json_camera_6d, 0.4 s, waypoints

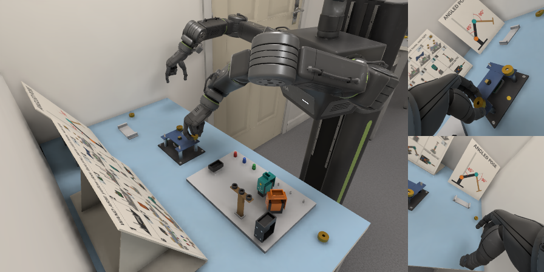R -116 -240 1055, 4 82 58, -96 20 -22, 42, tips 13 2 105, 12 76 106, 5 37 62, -8 34 56, -18 33 50. L -32 -3 866, 4 82 57, 91 -26 31, 17, tips 12 -24 104, 20 -54 105, 4 -53 105, -9 -35 47, -18 -35 43. Base. Camera 557, -4 -82 -57
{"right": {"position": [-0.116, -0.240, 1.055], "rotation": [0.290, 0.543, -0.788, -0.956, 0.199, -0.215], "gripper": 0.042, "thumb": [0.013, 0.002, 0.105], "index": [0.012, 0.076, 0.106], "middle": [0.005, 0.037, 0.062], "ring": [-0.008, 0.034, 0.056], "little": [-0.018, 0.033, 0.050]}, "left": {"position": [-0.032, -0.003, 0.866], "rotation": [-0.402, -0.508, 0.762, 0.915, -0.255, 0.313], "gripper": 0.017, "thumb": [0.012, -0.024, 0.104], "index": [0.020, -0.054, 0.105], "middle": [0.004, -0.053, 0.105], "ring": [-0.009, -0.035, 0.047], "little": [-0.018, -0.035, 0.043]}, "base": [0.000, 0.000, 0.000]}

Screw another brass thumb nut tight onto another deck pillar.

{"right": {"position": [-0.116, -0.240, 1.054], "rotation": [0.290, 0.544, -0.787, -0.956, 0.198, -0.215], "gripper": 0.043, "thumb": [0.012, 0.001, 0.105], "index": [0.012, 0.077, 0.105], "middle": [0.005, 0.037, 0.062], "ring": [-0.008, 0.033, 0.056], "little": [-0.017, 0.033, 0.050]}, "left": {"position": [-0.032, 0.005, 0.872], "rotation": [-0.115, -0.565, 0.817, 0.993, -0.094, 0.075], "gripper": 0.003, "thumb": [0.014, -0.038, 0.100], "index": [0.019, -0.047, 0.103], "middle": [0.004, -0.046, 0.102], "ring": [-0.009, -0.035, 0.047], "little": [-0.017, -0.035, 0.043]}, "base": [0.000, 0.000, 0.000]}
